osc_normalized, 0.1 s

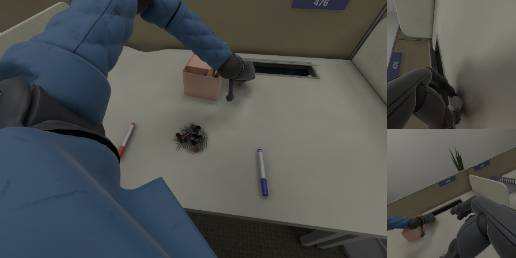R 450 -46 315, -17 83 -53, 98 21 1, 96, tips 17 -13 122, 29 106 123, 6 107 125, -18 107 121. L 684 450 20, 28 66 -70, -92 38 -1, 8, tips 16 -30 123, 25 -65 124, 6 -44 70, -13 -41 62. Camera 174 61 451, 39 51 -77, 79 -61 0

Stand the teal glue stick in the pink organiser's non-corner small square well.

[0.000, 0.000, 0.000, 0.000, 0.000, 0.000, -1.00, 0.000, 0.000, 0.000, 0.000, 0.000, 0.000, 0.000, 0.000, 0.000, 0.000, 0.000, 0.000, 0.009, -0.006, 0.040, 0.000, 0.000, 0.000, 1.00, 0.000, 0.000, 0.000, 0.000, 0.000, 0.000, 0.000, 0.000, -0.008, 0.000, 0.000, -0.008]
